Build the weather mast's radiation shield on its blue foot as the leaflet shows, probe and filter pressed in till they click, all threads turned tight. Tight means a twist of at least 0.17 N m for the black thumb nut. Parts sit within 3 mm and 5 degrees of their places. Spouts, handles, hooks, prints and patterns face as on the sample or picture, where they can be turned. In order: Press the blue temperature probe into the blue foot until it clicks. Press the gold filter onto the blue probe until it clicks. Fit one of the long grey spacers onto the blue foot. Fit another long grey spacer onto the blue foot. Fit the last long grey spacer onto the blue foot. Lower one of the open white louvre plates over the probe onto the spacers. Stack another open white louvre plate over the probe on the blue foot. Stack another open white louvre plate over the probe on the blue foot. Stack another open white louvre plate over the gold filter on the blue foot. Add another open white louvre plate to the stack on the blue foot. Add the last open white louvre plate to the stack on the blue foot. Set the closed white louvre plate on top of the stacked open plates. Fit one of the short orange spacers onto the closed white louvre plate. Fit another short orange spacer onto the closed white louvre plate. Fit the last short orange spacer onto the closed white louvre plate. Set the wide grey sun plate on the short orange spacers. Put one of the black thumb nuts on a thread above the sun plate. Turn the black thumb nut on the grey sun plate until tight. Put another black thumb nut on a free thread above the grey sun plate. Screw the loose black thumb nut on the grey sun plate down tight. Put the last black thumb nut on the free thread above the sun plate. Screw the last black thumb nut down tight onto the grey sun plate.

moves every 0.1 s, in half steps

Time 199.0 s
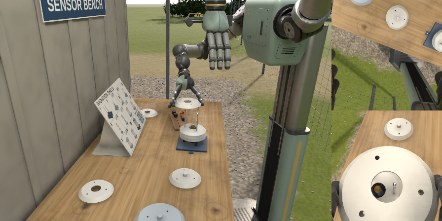C522 R526613546508570429401500488119t500431646i523579645m500568648r477586642e553570663 L536542459499600500485500599126t500576645i523426647m500426647r477426647e607467434

hold
hold
R513498497
R522500491e502500499
R531504486500500503500e502504496
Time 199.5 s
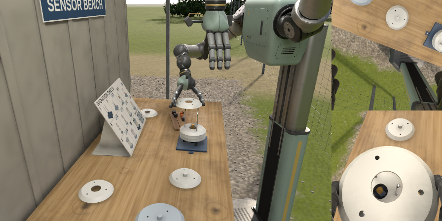C522 R528613545508570429401500488119t500431646i523579645m500568648r477586642e554570663 L536542459499600500485500599126t500576645i523426647m500426647r477426647e607467434

R534506484
R528508486
R517508493
R509508498
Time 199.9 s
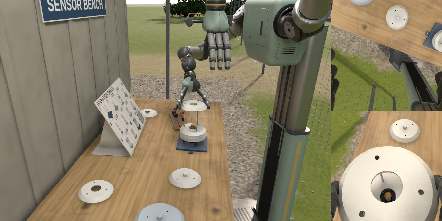C522 R534615542508570429401499488119t500431646i523579645m500568648r477586642e555572662 L536542458499600500485499599126t500576645i523426647m500426647r477426647e607467434

R503506503
R500506503
R501508502
R501510502
